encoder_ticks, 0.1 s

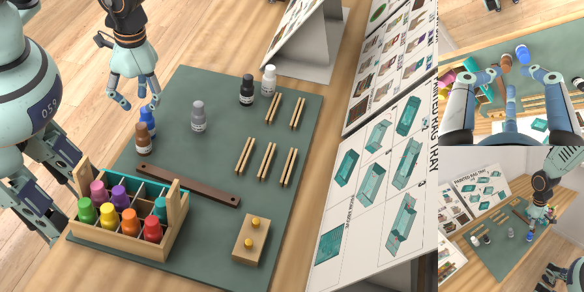R joints 8 9 133 2 29 -51, 322 -50 146, 1 0 -100, 76 65 1, 37, tips 0 -26 146, 24 13 147, -23 13 146. Torso joints 270. Base. Camera 676 -772 821, -17 68 -72, 97 26 2
2143,2155,3565,2073,2373,1472,37,0,-26,146,24,13,147,-23,13,146,270,0,0,2048

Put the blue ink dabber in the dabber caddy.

2090,2181,3583,2075,2330,1550,37,0,-26,146,23,13,147,-23,13,146,270,0,0,2048
